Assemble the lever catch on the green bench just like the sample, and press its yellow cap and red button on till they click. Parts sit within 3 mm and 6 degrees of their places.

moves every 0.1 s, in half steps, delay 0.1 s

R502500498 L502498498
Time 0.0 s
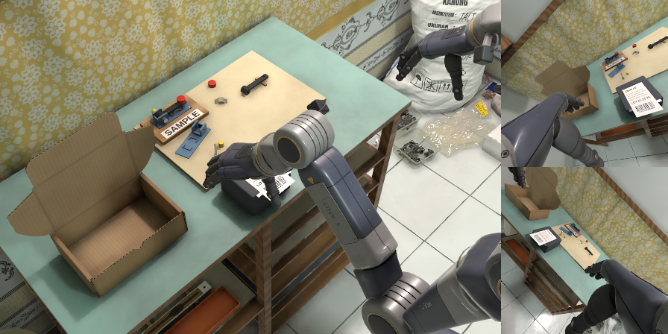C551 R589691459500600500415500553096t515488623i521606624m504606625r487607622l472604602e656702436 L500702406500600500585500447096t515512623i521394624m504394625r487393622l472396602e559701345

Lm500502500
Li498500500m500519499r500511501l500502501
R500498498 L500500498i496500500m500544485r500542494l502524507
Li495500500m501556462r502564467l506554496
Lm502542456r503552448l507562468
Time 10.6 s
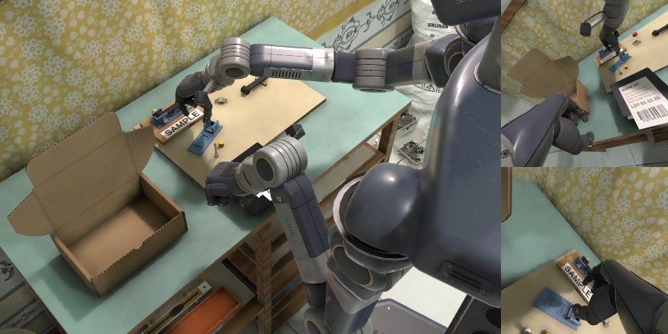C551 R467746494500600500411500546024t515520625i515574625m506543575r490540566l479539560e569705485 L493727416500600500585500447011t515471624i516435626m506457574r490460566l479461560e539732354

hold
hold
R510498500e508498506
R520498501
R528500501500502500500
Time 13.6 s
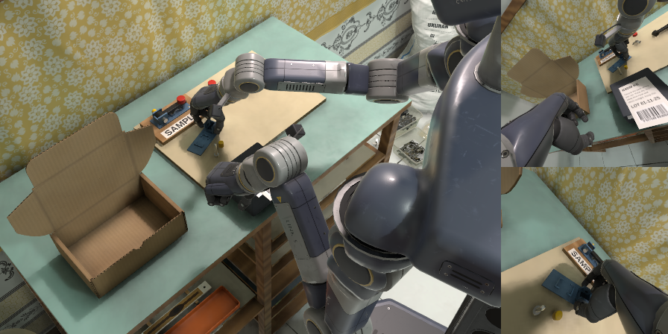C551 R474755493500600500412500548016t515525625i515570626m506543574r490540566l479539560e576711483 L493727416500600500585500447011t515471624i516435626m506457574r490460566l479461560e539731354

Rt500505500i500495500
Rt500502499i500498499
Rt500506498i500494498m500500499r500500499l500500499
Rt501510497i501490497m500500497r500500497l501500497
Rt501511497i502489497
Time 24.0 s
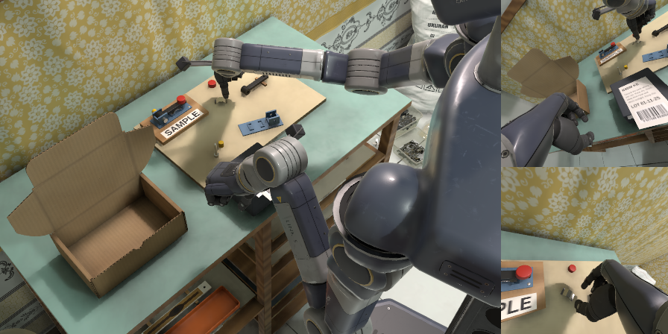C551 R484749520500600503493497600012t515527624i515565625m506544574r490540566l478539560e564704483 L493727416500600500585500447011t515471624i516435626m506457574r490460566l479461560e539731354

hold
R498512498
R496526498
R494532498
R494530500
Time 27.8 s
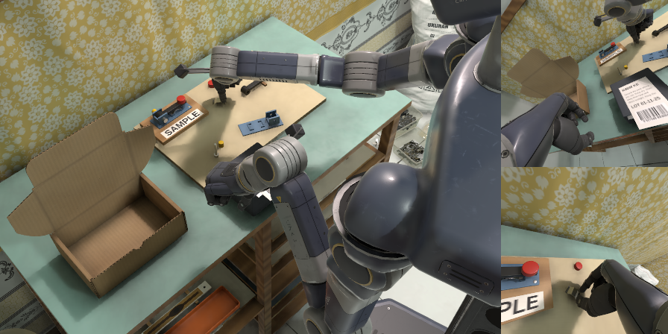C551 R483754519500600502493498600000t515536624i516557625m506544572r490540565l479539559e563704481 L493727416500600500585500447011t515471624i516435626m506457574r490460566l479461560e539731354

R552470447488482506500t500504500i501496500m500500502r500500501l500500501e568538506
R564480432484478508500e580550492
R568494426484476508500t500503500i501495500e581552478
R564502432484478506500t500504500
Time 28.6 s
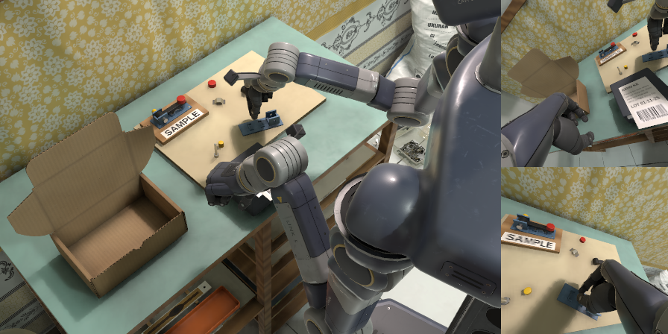C551 R502749498493598484469513594000t515540624i517552626m506544574r490540566l479539559e588720476 L493727416500600500585500447011t515471624i516435626m506457574r490460566l479461560e539732354

Rr500500499
hold
hold
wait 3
R494496506502502500500t500501500i500499500
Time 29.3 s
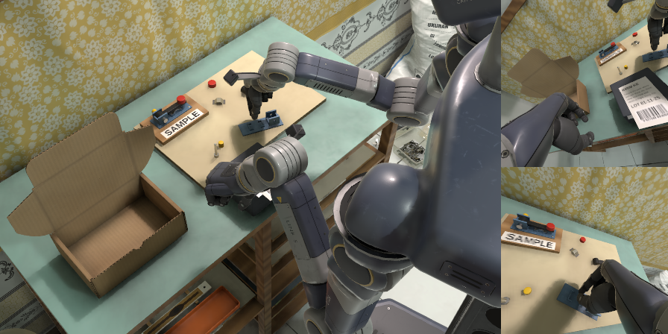C551 R502749498494599484469513594000t515540624i517552626m506544572r490540565l478539559e588720476 L493727416500600500585500447011t515471624i516435626m506457574r490460566l479461560e539732354

R486490514504506500500t500496500i499505500m500500501r500500501
R471488527508512498500t500490500i499511500m500500502l500500501
R459488541510518496500t500489500i498515500
R446490553512522494500r500500501
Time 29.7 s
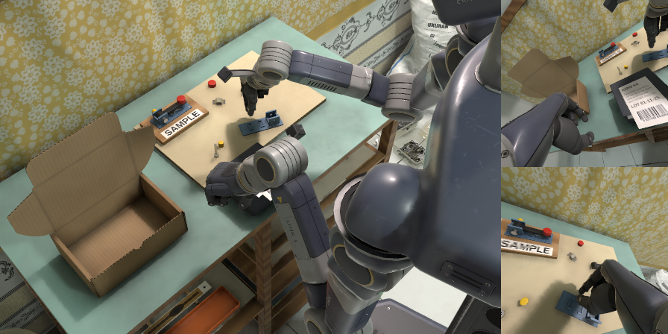C551 R498748502494599488473510596000t515536624i516555627m506543573r490540565l478539559e584718478 L493727416500600500585500447011t515471624i516435626m506457574r490460566l479461560e539732354

R442494556514524492500i499506499
R446498553514522494500
R453502547514518496500
R467506533510514496500
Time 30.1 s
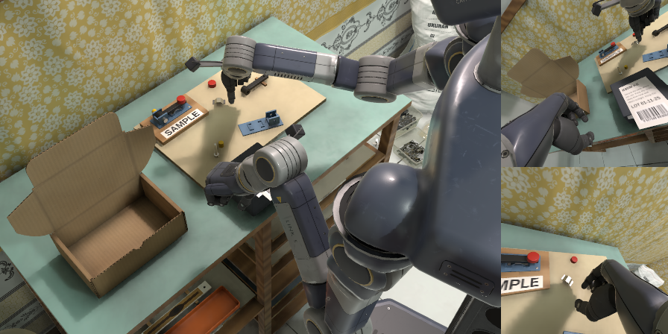C551 R486747514498600498490502600011t515528624i515566625m506544574r490540566l478539560e568708482 L493727416500600500585500447011t515471624i516435626m506457574r490460566l479461560e539732354

R479504519506510498500
R492502508
hold
hold
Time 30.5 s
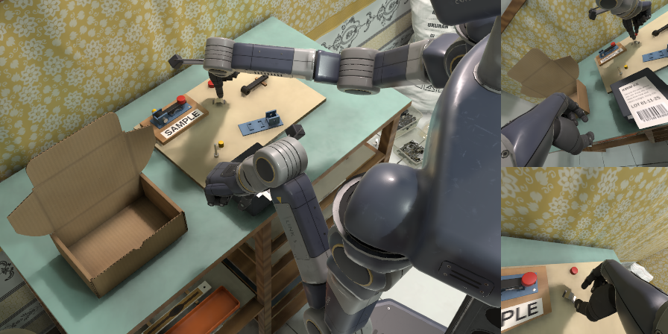C551 R481748520500600503498497600012t515528624i515565625m506544574r490540566l478539560e560702481 L493727416500600500585500447011t515471624i516435626m506457574r490460566l479461560e539732354

hold
hold
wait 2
R498512498
R496526498500500498500e490494498
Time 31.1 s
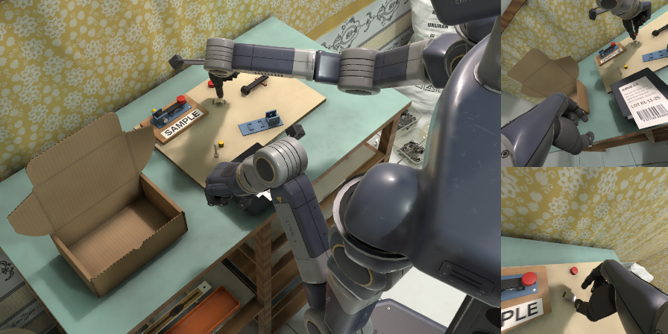C551 R481748520500600503498497600012t515528624i515565625m506544574r490540566l478539560e560702481 L493727416500600500585500447011t515471624i516435626m506457574r490460566l479461560e539732354

R496532498
R494530500
R496524498
R498516498
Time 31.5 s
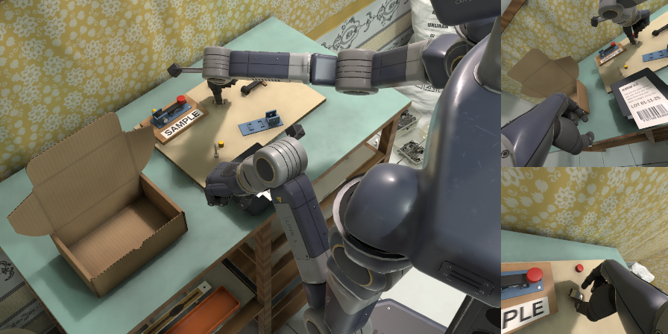C551 R479755520501600503498497600012t515528624i515565625m506544574r490540566l478539560e558702480 L493727416500600500585500447011t515471624i516435626m506457574r490460566l479461560e539732354

hold
hold
hold
Rt500504500i500497500
Rt500505500i500496500
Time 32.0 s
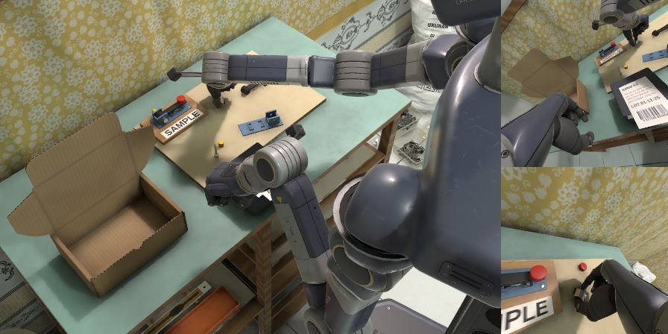C551 R479757520500600503498497600011t515528624i515565625m506544574r490540566l478539560e558702479 L493727416500600500585500447011t515471624i516435626m506457574r490460566l479461560e539732354

Rt500505500i500496500
R502502500t500506500i500495500
Rt500506499i500495500
Rt501507499i501495500
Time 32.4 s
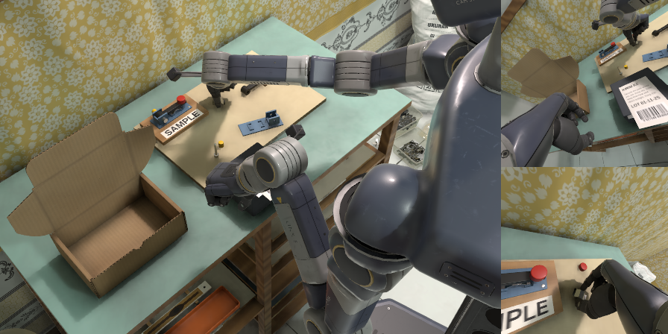C551 R479757519500600503498497600006t514531625i515561626m506544574r490540566l478539560e558702479 L493727416500600500585500447011t515471624i516435626m506457574r490460566l479461560e539732354

Rt500504499i500499500
Rt501504499i500499499m500500499r500500499l501500499
hold
Rm500500498
Rr500500499
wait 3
R502500502
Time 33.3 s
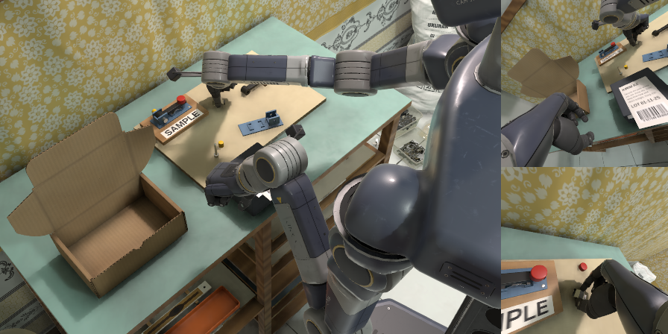C551 R479757519500600503498497600006t515531625i516560625m506544572r490540565l479539559e558702479 L493727416500600500585500447011t515471624i516435626m506457574r490460566l479461560e539732354

hold
R502498500
R502492498
R504484498500498500500
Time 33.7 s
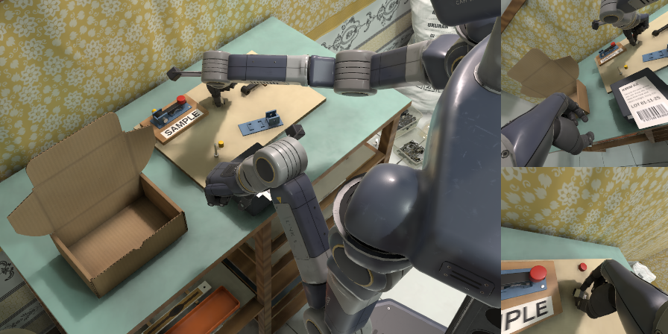C551 R479757520501600503498497600005t515532625i516560625m506544572r490540565l479539559e558702479 L493727416500600500585500447011t515471624i516435626m506457574r490460566l479461560e539732354

R510474492500496502500
R518468485498494502500
R533468471494488504500
R549472457490484506500
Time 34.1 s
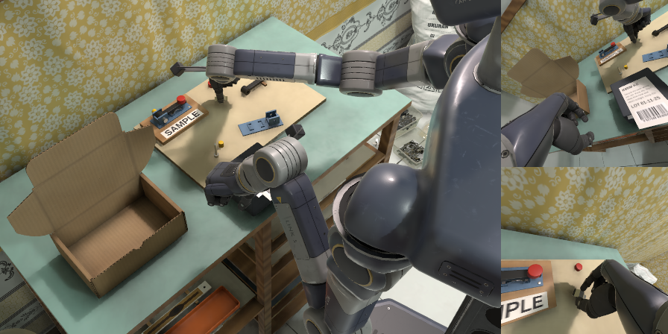C551 R481751517499600501494499600005t515532625i516560625m506544572r490540565l479539559e561704481 L493727416500600500585500447011t515471624i516435626m506457574r490460566l479461560e539732354

R564482444488480508500e580548500
R570492438486476508500
R566502440486476506500
R558508446488478506500
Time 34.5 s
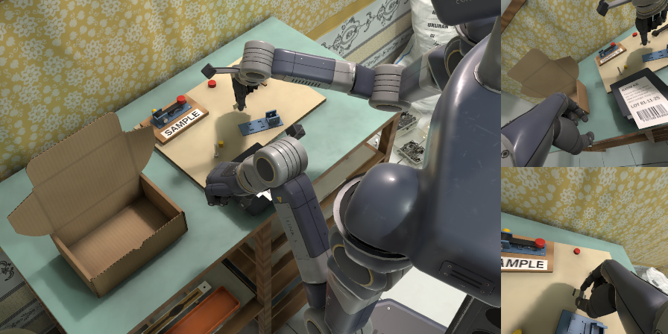C551 R495748505494599491478507597005t515532625i516560625m506544572r490540565l479539559e578714481 L493727416500600500585500447011t515471624i516435626m506457574r490460566l479461560e539732354

R541508459490484504500
R525506475492490502500
R512504488
hold
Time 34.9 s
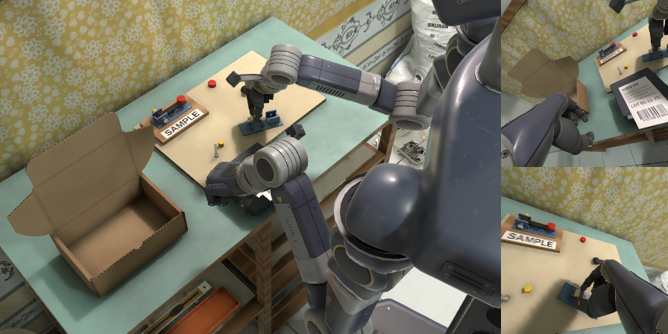C551 R503749497492598484467512594005t515532625i516560625m506544572r490540565l479539559e589721474 L493727416500600500585500447011t515471624i516435626m506457574r490460566l479461560e539732354

hold
hold
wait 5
R500512498504498498500
R500526498506496496500
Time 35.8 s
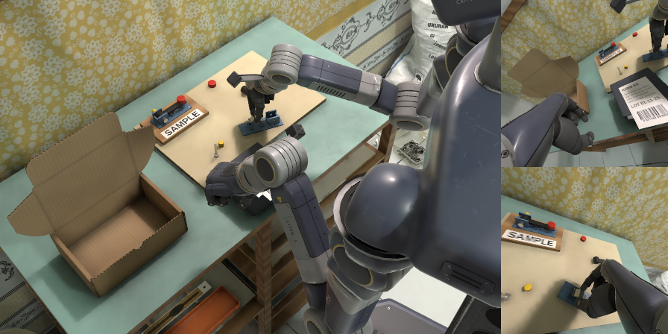C551 R503750497493598484467513594005t515532625i516560625m506544572r490540565l479539559e590722474 L493727416500600500585500447011t515471624i516435626m506457574r490460566l479461560e539732354

R502524498
R502514498
R502506500
R502500502
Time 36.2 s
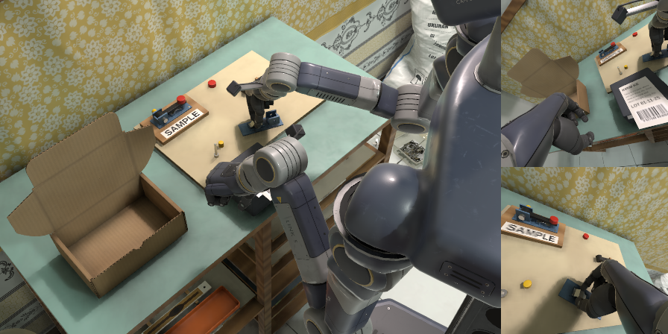C551 R503754497495599486466511593005t515532625i516560625m506544572r490540565l479539559e591723473 L493727416500600500585500447011t515471624i516435626m506457574r490460566l479461560e539732354

R504498504e502496508
R504500504502500500500
R500500500512502496500
R498500494520502491500
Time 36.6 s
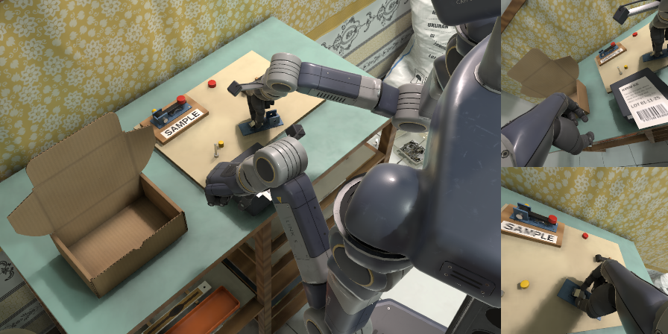C551 R503755498495599487466510593005t515532625i516560625m506544572r490540565l479539559e591722473 L493727416500600500585500447011t515471624i516435626m506457574r490460566l479461560e539732354

R498502492524502489500
R498502492524502491500
R500500494516500494500
hold
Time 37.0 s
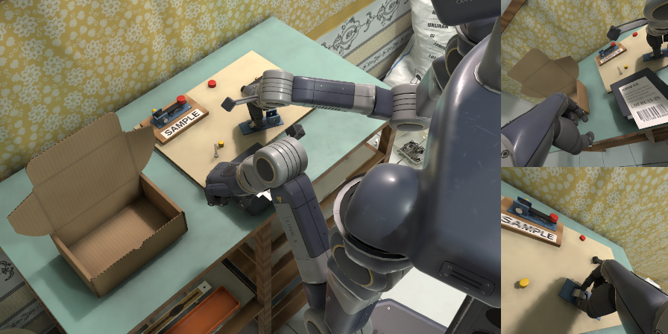C551 R503755498502600504468497595005t515532625i516560625m506544572r490540565l479539559e588722473 L493727416500600500585500447011t515471624i516435626m506457574r490460566l479461560e539732354

hold
hold
Rt500501500i500499500
Rt501500500i500499500
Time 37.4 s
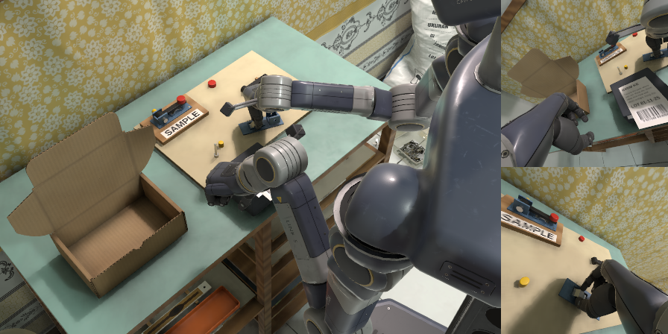C551 R503755498503600506467495594005t515532625i516560625m506544572r490540565l479539559e588722473 L493727416500600500585500447011t515471624i516435626m506457574r490460566l479461560e539732354

Rt500498500i500501500
Rt500497500i500503500
Rt500496500i500505500
Rt500496500m500500501
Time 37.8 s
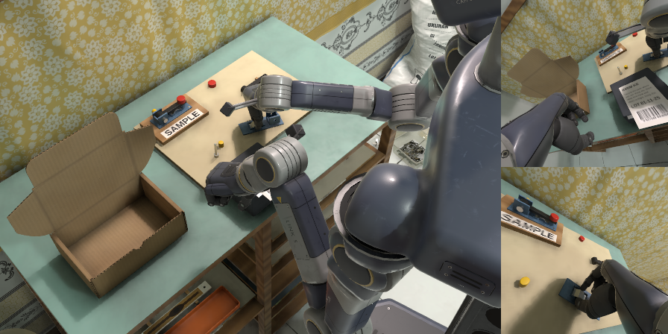C551 R503755498503600506467495594007t515530625i516561626m506544572r490540565l479539559e588722473 L493727416500600500585500447011t515471624i516435626m506457574r490460566l479461560e539732354

Rr500500501l500500501
Ri499502500
Rm500500501
Rt500500499
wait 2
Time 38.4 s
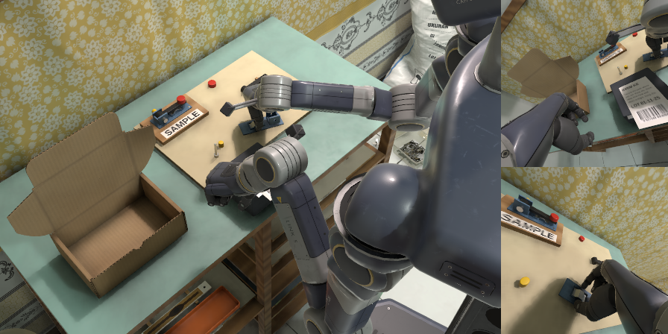C551 R503755498503600506467495594013t515527624i515566626m506544574r490540566l479539559e588722473 L493727416500600500585500447011t515471624i516435626m506457574r490460566l479461560e539732354

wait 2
R500496498
R500488500
R502476506500498500500
R502464516500494496500
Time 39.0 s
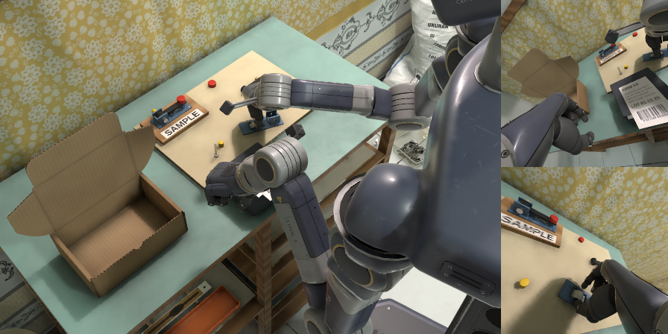C551 R503754498503600506467495594013t515527624i515566626m506544574r490540566l479539559e588722473 L493727416500600500585500447011t515471624i516435626m506457574r490460566l479461560e539732354

R499460540500486492500
R496464562502476488500e495468546
R496476584504470484500
R493488596505466482500
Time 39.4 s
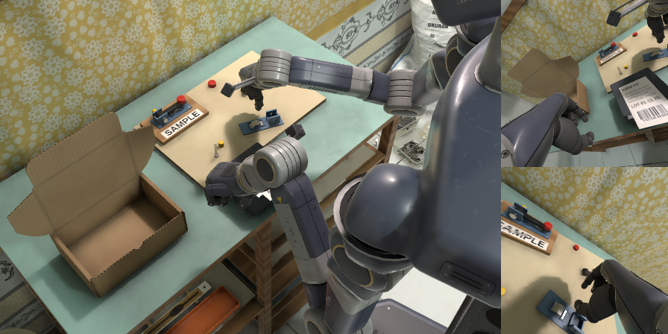C551 R502746509509599508454497589013t515527624i515566626m506544574r490540566l479539559e586717480 L493727416500600500585500447011t515471624i516435626m506457574r490460566l479461560e539732354

R493498594506464484500
R496504584506468486500
R498506562506478490500
R499506538504486494500
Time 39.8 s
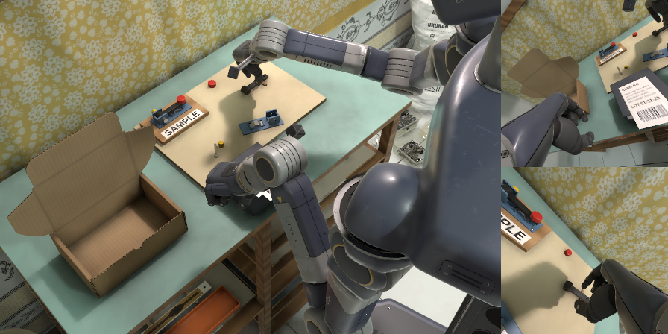C551 R501746529518597516434500575013t515527624i515566626m506544574r490540566l479539559e586710489 L493727416500600500585500447011t515471624i516435626m506457574r490460566l479461560e539732354

R502504516502492498500
R502500502
hold
hold
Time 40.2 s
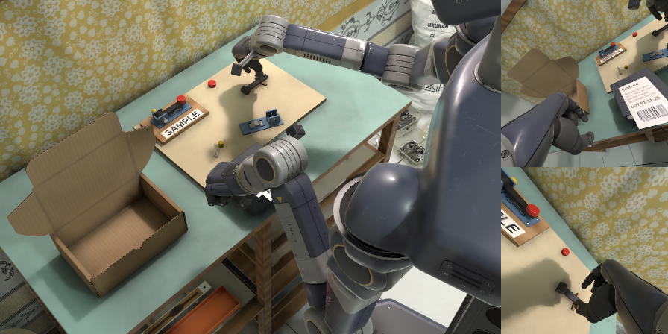C551 R501747533519597518430501572013t515527624i515566626m506544574r490540566l479539559e586708490 L493727416500600500585500447011t515471624i516435626m506457574r490460566l479461560e539732354

hold
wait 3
R500512498
R500526498
R502532498e502504496
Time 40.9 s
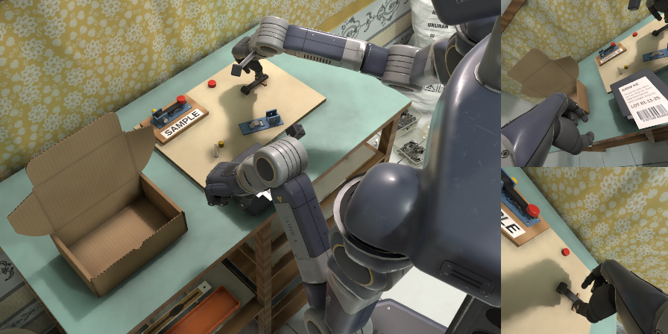C551 R501748533519597518430500572013t515527624i515566626m506544574r490540566l479539559e586709490 L493727416500600500585500447011t515471624i516435626m506457574r490460566l479461560e539732354

R500530498e502502498
R502526498
R502518498
hold
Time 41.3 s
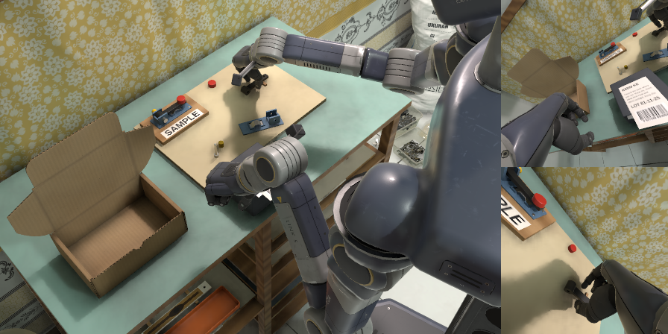C551 R501755533519597518430501572013t515527624i515566626m506544574r490540566l479539559e587710489 L493727416500600500585500447011t515471624i516435626m506457574r490460566l479461560e539732354

R500500498
hold
hold
Rt500503501i501495500
Ri501494500
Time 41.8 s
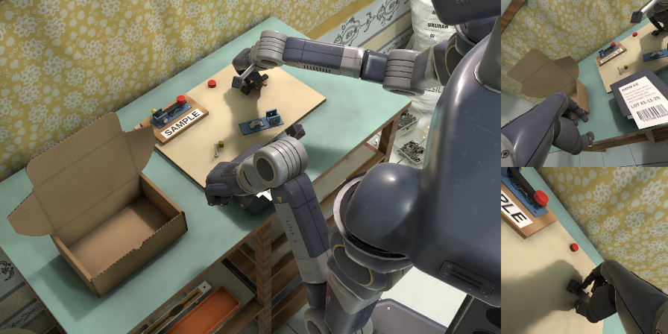C551 R501756533519597518430501572013t515527624i515566626m506544574r490540566l479539559e587710489 L493727416500600500585500447011t515471624i516435626m506457574r490460566l479461560e539732354

R502498498t500504500i501494500
Rt500506500i500494500
Rt500506500i500494500
Ri501494500
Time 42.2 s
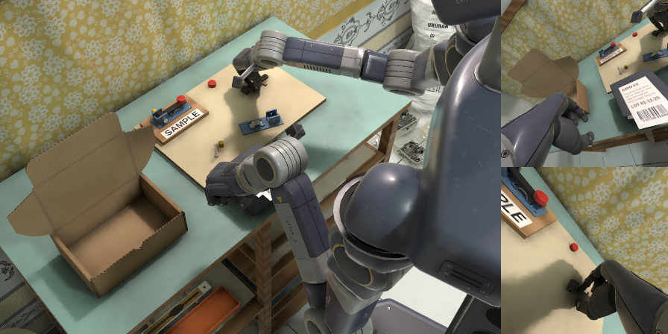C551 R501756533519597518430500572006t515531624i516560626m506544574r490540566l479539559e587710489 L493727416500600500585500447011t515471624i516435626m506457574r490460566l479461560e539732354

R500498498500502500500t500503499i501496499
Rt501507497i502492496m500500497r500501498l500501498
Rr500500497l501500497
Rt501510497i501490497m500500497
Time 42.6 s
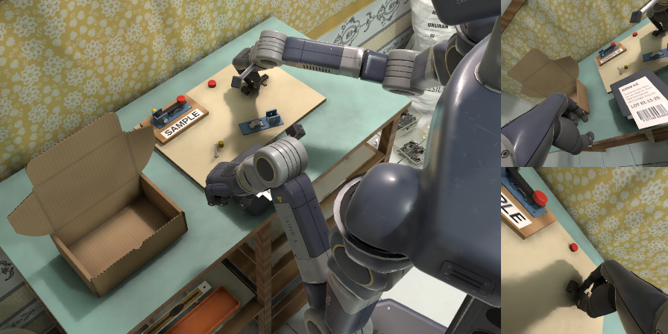C551 R501756533519597518431501572003t515532625i516557626m506544574r490540565l479539559e587710489 L493727416500600500585500447011t515471624i516435626m506457574r490460566l479461560e539732354

R502498498i501491498m500500497r500500497l501500498
Rm500500497r500500497l500500498
hold
Rt501509498i501490497m500500497r500500497l500500498
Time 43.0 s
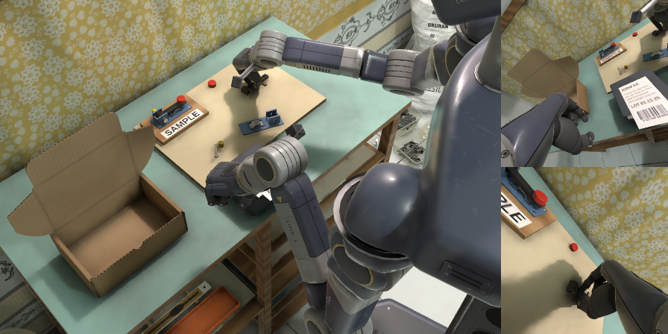C551 R501756533519597518431501572003t515533624i516557626m506544569r490540562l479539556e587710489 L493727416500600500585500447011t515471624i516435626m506457574r490460566l479461560e539732354

R500496498
R500492498
R502482498500498500500m500500497r500501499l500501499
R502472496500492500500
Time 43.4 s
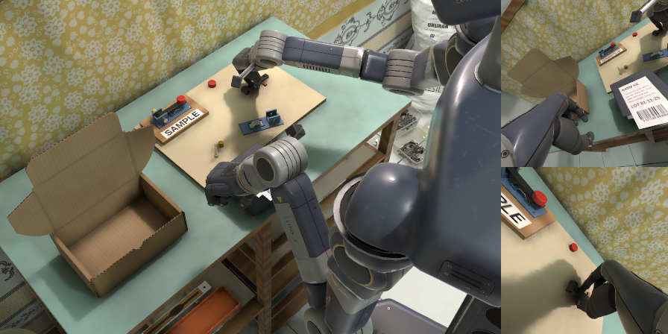C551 R501756533519597518431501572003t515532625i516557626m506544567r490540559l479539554e587710489 L493727416500600500585500447011t515471624i516435626m506457574r490460566l479461560e539732354

R504468490500480500500
R505468482498466498500r499501499l500501499
R507474474498452496500
R507482470498442496500e540494511
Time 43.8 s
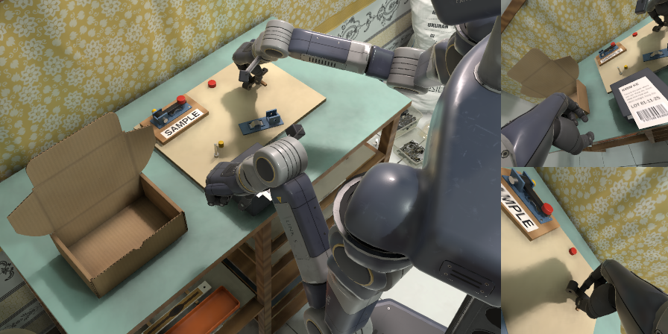C551 R501750531517597520421501561003t515532625i516557626m506544564r490541558l478541553e590710490 L493727416500600500585500447011t515471624i516435626m506457574r490460566l479461560e539732354

R507488468498436496500e540490515
R509488468498434496500
R509490468498434496500
R507492468498434496500
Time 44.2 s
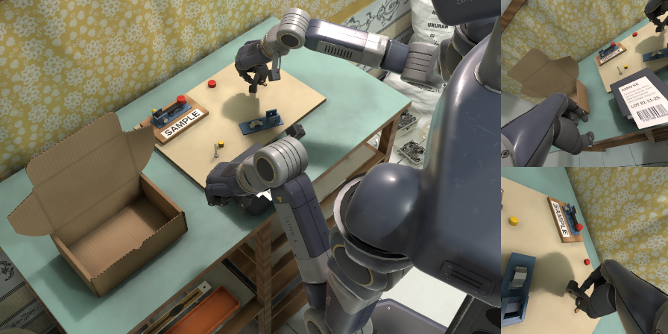C551 R503747524509596525402505518003t515532625i516557626m506544564r490542558l478541552e598708492 L493727416500600500585500447011t515471624i516435626m506457574r490460566l479461560e539732354

R507494470500434494500
R509494470500434494500
R509494468500434494500
R507494470500434496500
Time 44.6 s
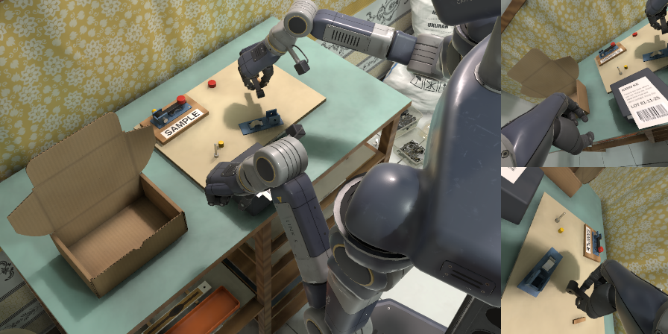C551 R504745518499596527406508468003t515532625i516557626m506544564r490542558l478541552e601705496 L493727416500600500585500447011t515471624i516435626m506457574r490460566l479461560e539732354

R507496470502432496500e485476518
R507496470502432496500e481474517
R509496470502434496500e476476515
R509496470504436496500
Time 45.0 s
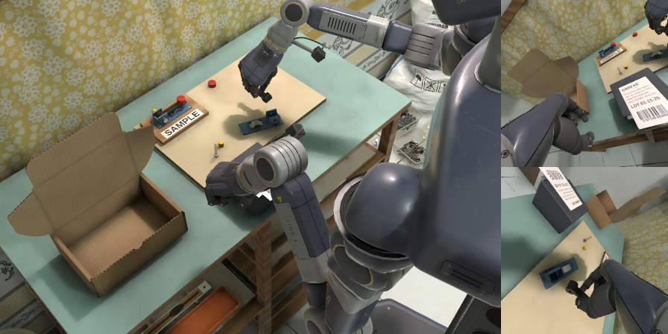C551 R505745512488596526434512426003t515532625i516557626m506544564r490542558l478541552e598700499 L493727416500600500585500447011t515471624i516435626m506457574r490460566l479461560e539732354

R507496470504438498500
R507498472504440498500
R507498478504448498500
R505500480502458498500
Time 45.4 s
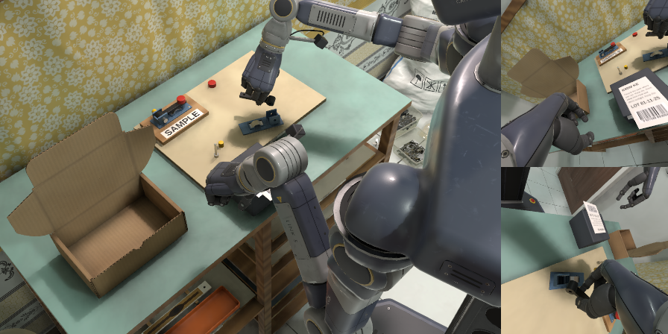C551 R506744505478595521475515404003t515532625i516557626m506544564r490542558l478541552e593696501 L493727416500600500585500447011t515471624i516435626m506457574r490460566l479461560e539732354

R505500482502464500500
R504502486502468500500e484486506
R504502486502470500500
R504502486502470500500
